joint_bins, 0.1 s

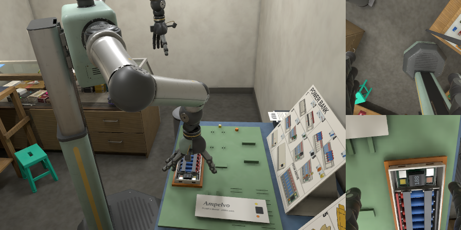R joints 89 93 -119 129 -65 -19 -29, 283 -421 69, 0 0 -100, -88 48 0, 126, tips 0 -73 146, 23 102 129, 0 73 147, -23 100 132. L joints -28 133 30 129 -61 25 -113, 414 298 302, 0 0 -100, 0 -100 0, 126, tips 0 76 145, 23 -74 147, 0 -74 147, -23 -74 147. Torso joints 796. Base. Camera 0 -1123 735, 26 83 -50, 94 -34 -7

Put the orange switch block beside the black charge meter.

128 126 128 128 128 128 130 255 128 130 128 128 128 128 128 127 128 128 128 128 128 128 128 128 128 128 128 255 128 128 128 128 128 128 128 128 128 128 128 128 128 128 128 128
